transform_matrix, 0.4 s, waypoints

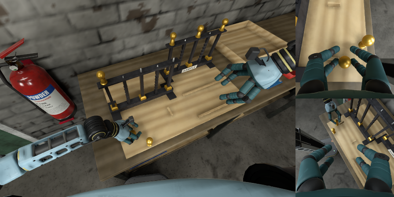R 358 -285 355, 12 56 -82, 98 -21 0, 59, tips 18 -38 131, 19 37 131, -19 38 131, -19 -38 131. L 352 28 76, 18 -56 -81, -95 -31 0, 23, tips 18 20 131, 19 -19 131, -19 -23 132, -19 22 132. Base. Head -6 56. Camera 123 -9 696, 55 -6 -83, -11 -99 0
right matrix: 0.171 0.978 0.121 0.358 0.801 -0.209 0.561 -0.285 0.574 0.001 -0.819 0.355; gripper: 0.059; thumb: 0.018 -0.038 0.131; index: 0.019 0.037 0.131; middle: -0.019 0.038 0.131; ring: -0.019 -0.038 0.131
left matrix: 0.250 -0.950 0.184 0.352 -0.768 -0.311 -0.559 0.028 0.589 -0.002 -0.808 0.076; gripper: 0.023; thumb: 0.018 0.020 0.131; index: 0.019 -0.019 0.131; middle: -0.019 -0.023 0.132; ring: -0.019 0.022 0.132
base: 0.000 0.000 0.000
head: -0.111 0.982

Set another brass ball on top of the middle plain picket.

right matrix: 0.171 0.978 0.121 0.358 0.801 -0.209 0.561 -0.285 0.574 0.001 -0.819 0.354; thumb: 0.019 -0.038 0.131; index: 0.019 0.038 0.131
left matrix: 0.279 -0.939 0.202 0.357 -0.760 -0.344 -0.551 0.027 0.587 0.000 -0.810 0.112; index: 0.019 -0.020 0.131; middle: -0.019 -0.017 0.130; ring: -0.019 0.016 0.130
